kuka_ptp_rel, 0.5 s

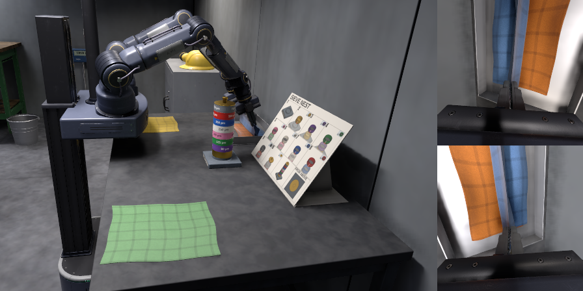R joints -17 71 -1 67 -47 32 -39, 661 -22 78, 40 0 -92, 92 0 40, 2. L joints -5 62 -6 76 -39 23 -57, 660 163 78, 40 0 -92, -92 0 -40, 2. Torso joints 574. Base. Camera 147 -1441 552, 22 90 -37, 97 -22 5

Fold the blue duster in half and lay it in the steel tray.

R: PTP_REL {A1 -1.56, A2 0.65, A3 -2.60, A4 4.52, A5 -1.23, A6 -3.62, A7 4.13}
R: GRIP(0.0)
L: PTP_REL {A1 -1.86, A2 0.79, A3 -3.80, A4 4.96, A5 -1.03, A6 -5.42, A7 4.06}
L: GRIP(0.0)
